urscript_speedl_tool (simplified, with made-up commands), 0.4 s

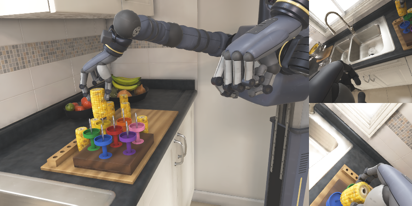R -177 192 695, 1 100 0, -97 0 23, 35, tips 15 21 124, 24 72 125, 6 71 125, -10 43 56, -22 42 51. L 145 131 399, 0 100 0, 100 0 9, 6, tips 17 -32 106, 18 -63 108, 7 -43 74, -10 -40 66, -22 -39 60. Base. Camera 437, -2 31 95, 100 6 0

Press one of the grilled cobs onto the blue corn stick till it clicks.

right: speedl(in_tool([0.007, -0.001, 0.010, 0.00, 0.00, 0.00]), a=5)
right: rq_move(201)
right: set_thumb([0.000, 0.000, 0.000])
right: set_index([0.000, 0.000, 0.000])
right: set_middle([0.000, 0.000, 0.000])
right: set_ring([0.000, 0.000, 0.000])
right: set_little([0.000, 0.000, 0.000])
left: speedl(in_tool([0.000, 0.000, 0.000, 0.00, 0.00, 0.00]), a=5)
left: rq_move(238)
left: set_thumb([0.000, 0.000, 0.000])
left: set_index([0.000, 0.000, 0.000])
left: set_middle([0.000, 0.000, 0.000])
left: set_ring([0.000, 0.000, 0.000])
left: set_little([0.000, 0.000, 0.000])
set_base([0.000, 0.000, 0.000])
